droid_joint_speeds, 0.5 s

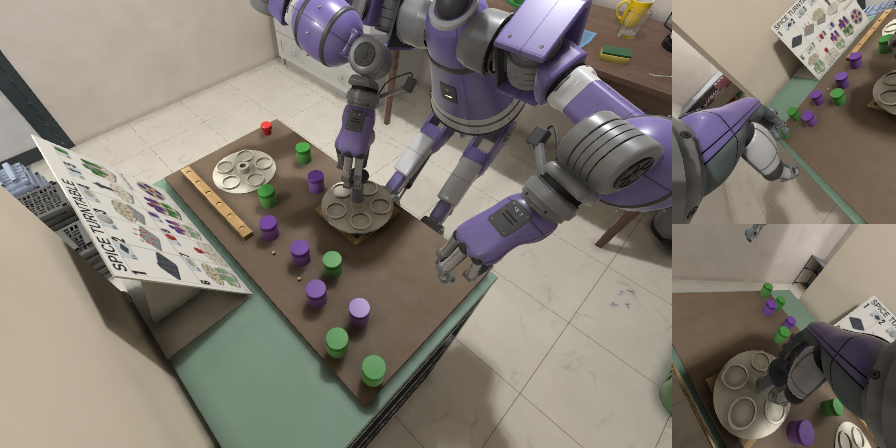R joints 143 22 -102 122 66 -68 82, 453 60 143, -1 -1 -100, 90 44 -1, 52, tips 15 13 125, 24 80 126, 6 81 125, -10 41 64. L joints 90 73 -30 102 85 -81 0, 526 360 204, 0 0 -100, -92 38 0, 49, tips 15 -14 124, 24 -79 125, 6 -79 125, -10 -40 66. Torso joints 309. Base. Camera 845 431 652, -41 -47 -79, -73 68 -3

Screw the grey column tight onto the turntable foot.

[-0.22, 0.22, 0.11, -0.40, 1.12, 0.62, -2.61, 0.46, 0.000, 0.000, 0.000, -0.002, 0.000, 0.000, 0.000, 0.000, 0.000, 0.000, -0.001, 0.003, -0.01, 0.00, 0.00, 0.00, 0.00, 0.01, 0.00, 0.49, 0.000, 0.000, 0.000, 0.000, 0.000, 0.000, 0.000, 0.000, 0.000, 0.000, 0.000, 0.000, 0.004, 0.000, 0.000, 0.000]
